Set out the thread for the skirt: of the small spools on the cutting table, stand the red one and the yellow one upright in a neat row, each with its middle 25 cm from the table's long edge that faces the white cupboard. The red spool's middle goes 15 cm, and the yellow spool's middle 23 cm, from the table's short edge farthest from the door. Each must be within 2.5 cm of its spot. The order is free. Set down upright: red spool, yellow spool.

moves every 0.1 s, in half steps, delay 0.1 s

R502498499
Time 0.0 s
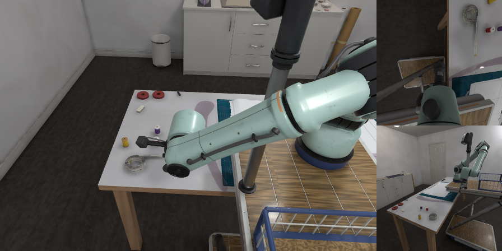C541 R483644366471594520487476596040e566544325

R505494487500494500500
R514486466497484499500
R522476440495476498500
R530468418490470498500
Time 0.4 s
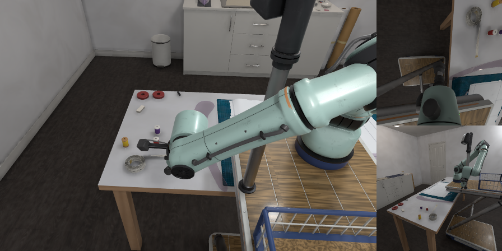C541 R485641358470594515476478594040e571540326

R538464405487468499500
R540462405485468500500
R541458408486468502500
R545456411484468503500e542446547
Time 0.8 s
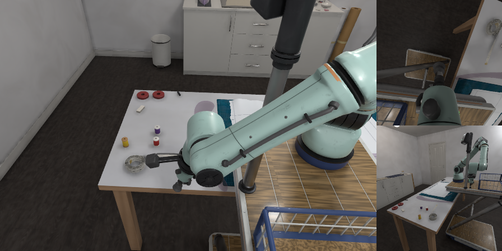C541 R494633338468595497453487588040e582529332

R548454414482468503500e535442566
R549450416481470506500e531444572
R551446422482470508500e530448574
R556442428482470508500e530454576
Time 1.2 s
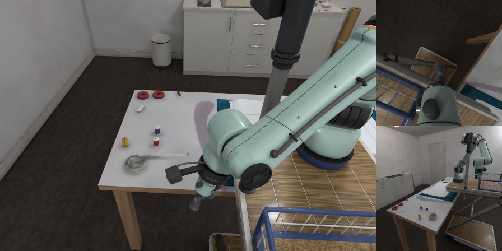C541 R505622319467591477434495575040e590517347

R560436437482470508500e532456580
R566434446482470508500e531460582
R570432455484470509500e533464586
R576432463486468508500e533470588
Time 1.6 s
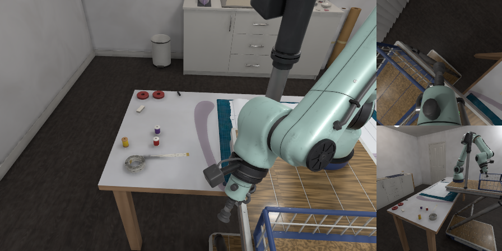C541 R519608307468585457419499558040e597508365

R582434474489468509500e535474592
R585436481491468510500e538480593
R585436494492472512500
R584434508492476512500
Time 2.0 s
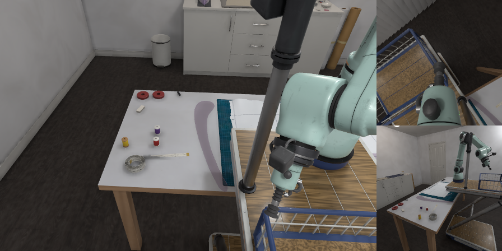C541 R537593303473579445408495538040e606503385

R579434527492484512500e566496598
R566434548489494511500e588504593
R553434569489504511500e608514591
R540440579491512508500e617524576
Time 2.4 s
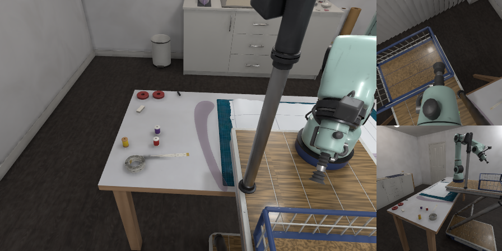C541 R553577316468571437407489535040e625504406

R525448585492520506500e626534555
R517452591493526505500e636544533
R512456595495530504500e640554507
R510458596495534504500e639560480
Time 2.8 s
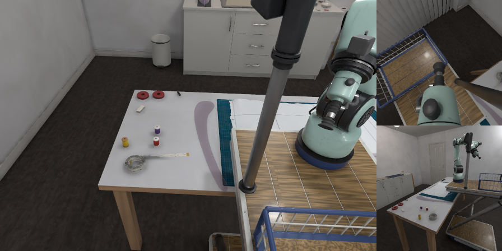C541 R557568334454566441415487551040e654514414

R507460597497536503500e631564450
R501462600499536503500e612564430
R496468602501536502500
R489474602502536504500e558544427
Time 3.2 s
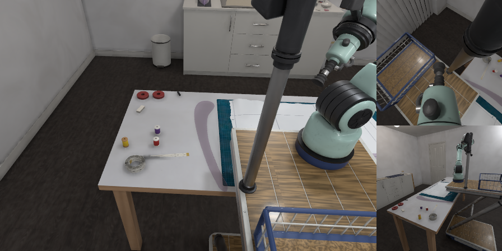C541 R558560356438564454432486572040e679527402

R478484601503536501500e531524419
R462494599504536498500e495498428
R443508592504534494500e464472441
R431522582505532491500e438452451
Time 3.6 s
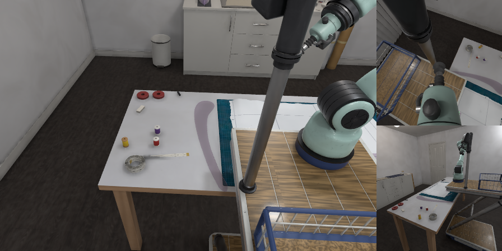C541 R549560380429566476456484588040e679528387

R422534572505528491500e418442461
R421542564506524493500e407440470
R421548560506522493500e399442482
R423554559505518491500
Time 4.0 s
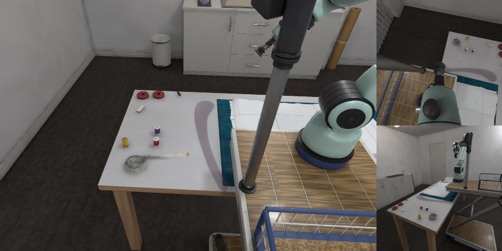C541 R535568393429570489469483594040e659515380

R426560556504514489500
R429564552502512490500
R432568551502512488500
R435570552503510486500
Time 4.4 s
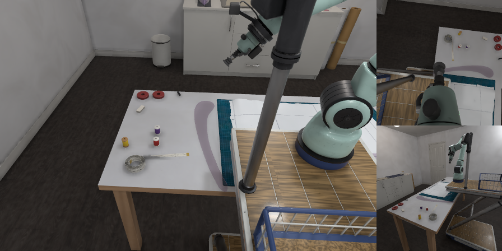C541 R518584407436577498478484596040e633505383

R438572548502508484500
R441574545501506482500
R443578544501504482500
R445580543503502481500
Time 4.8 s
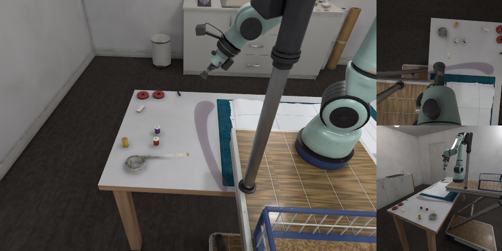C541 R504601417448585501479487597040e605503393

R447582540503500481500e386516553
R450584536502498480500e385524541
R451586534502496480500e382534529
R455588537504494479500e382542520
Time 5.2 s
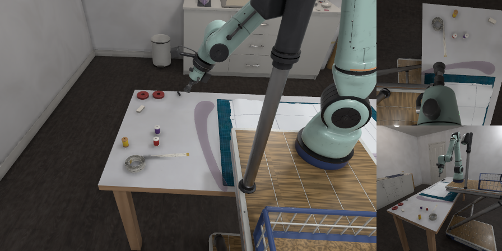C541 R494618425460592501476489596040e579508403

R456588534504492479500e386550518
R458588533502492480500
R458588533502492480500
R458590533502490480500
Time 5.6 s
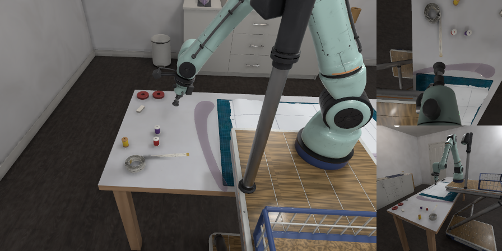C541 R485639433476597500468492594040e555521409

R458590533500490480500
R458590535501492482500
R460590533502490484500
R460590533501490487500
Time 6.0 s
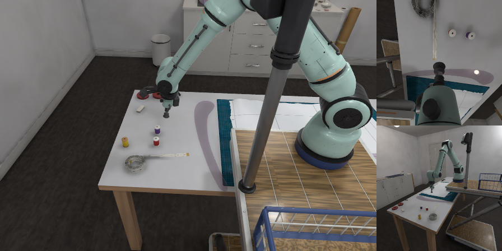C541 R475659441491600499460497592040e536539417

R460590533502492488500
R462590534501492493500e447592534
R467582529502492495500e459584531
R475568524502494495500
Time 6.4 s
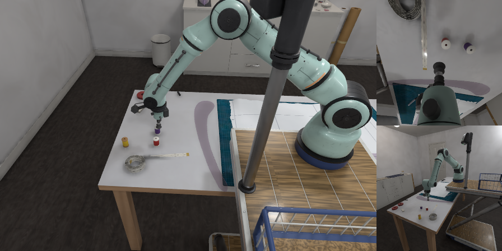C541 R466679449499600500454500589040e525559424

R482550514501496497500
R489534509500496500500
R494518502
hold
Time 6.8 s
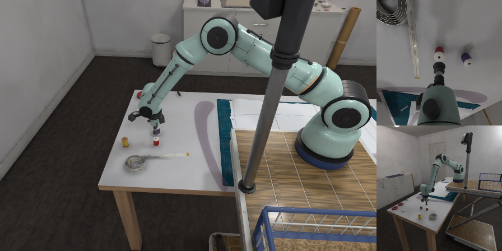C541 R463688451500600500451501587040e521568426

hold
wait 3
R503496497
R503494497
hold
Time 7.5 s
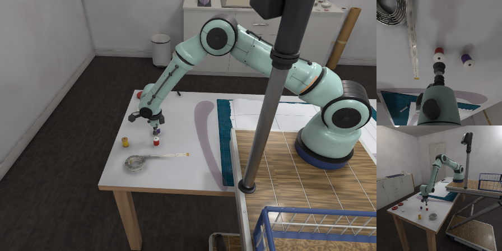C541 R463688451500600500451500587040e521567426

R502498499
hold
R502502499
R500514500
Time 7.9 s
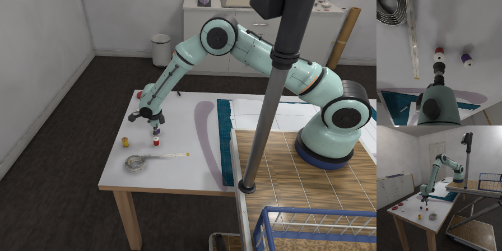C541 R463688451500600500451500587040e521568426

R499526498
R499528498
R502526499500500500460
R502518499
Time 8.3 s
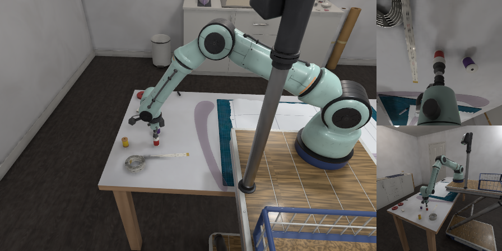C541 R463694451500600500451500587040e519573426

R501512497
R501504497
hold
hold
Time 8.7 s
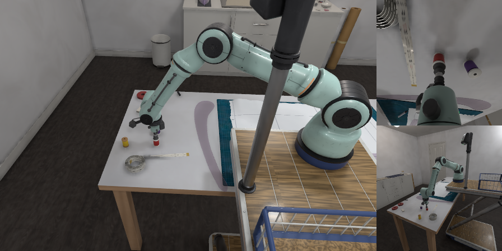C541 R463696451500600500451500587000e519574426

hold
hold
R502482499
R501462502
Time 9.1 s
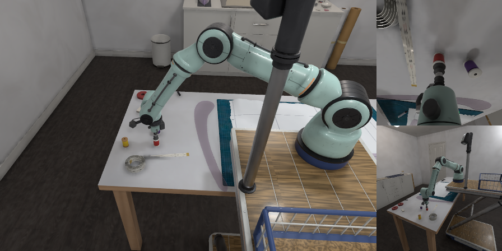C541 R463696451500600500451500587000e519573426

R499440507
R497428519
R493440549e522476532
R487462577e518504551
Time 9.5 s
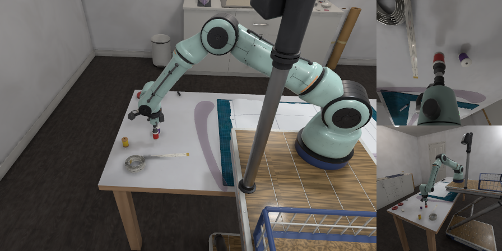C541 R462683455500600500451500587000e523565429

R486482593e511526556
R484494594e508542553
R484500596e505550552
R484500596e506556550
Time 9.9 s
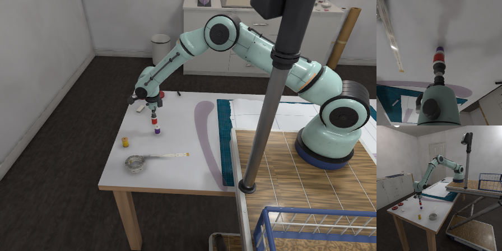C541 R459680478500600500452501587000e525574441

R484500596e504564546
R483502592e503576542
R486518584
R489538570
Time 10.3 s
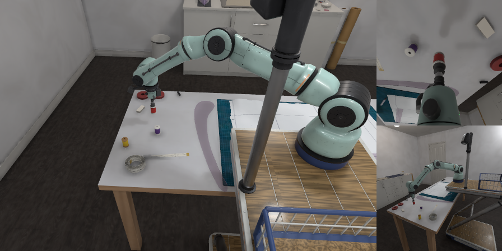C541 R456681496500600500452501587000e526591450

R492550543
R496552517
R499544503
R500532500
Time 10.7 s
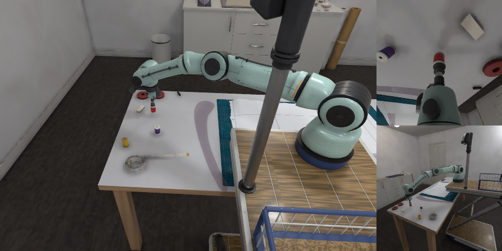C541 R455693504500600500452501587000e525610451

R499520498
R499514498
hold
R502500499500500500530
